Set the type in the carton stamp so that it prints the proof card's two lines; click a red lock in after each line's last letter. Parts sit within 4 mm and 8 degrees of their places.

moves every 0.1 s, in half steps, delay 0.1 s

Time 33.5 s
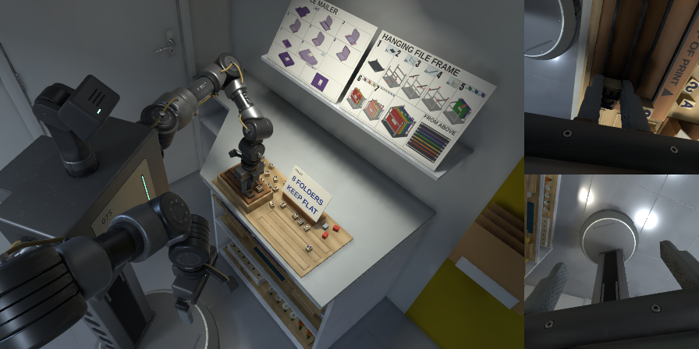C547 R468700343500600500467500406110e433603296 L491786493496600496578505562021e471682540

hold
hold
hold
L498500499500500500510
hold
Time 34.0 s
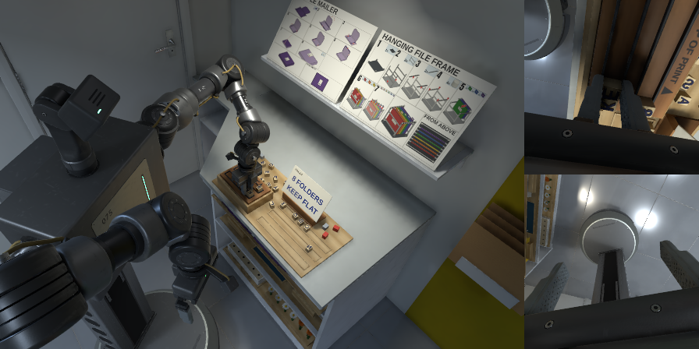C547 R468700343500600500467500406110e433603296 L491787492500600500579500562021e471683540

hold
hold
L500496500
L500484500
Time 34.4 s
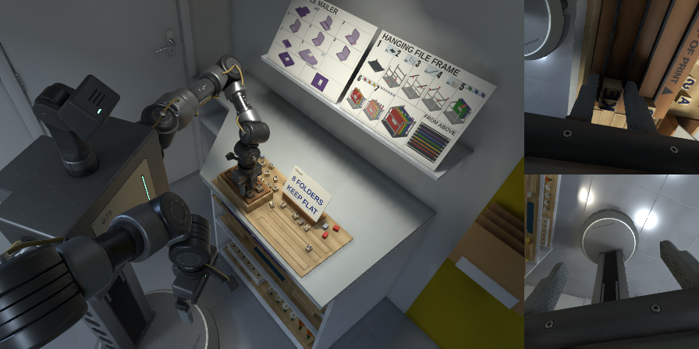C547 R468700343500600500467500406110e433603296 L490787492500600500579500562031e471683540

L502468501
L507448512
L514438526500504500500
L531464557500518500500
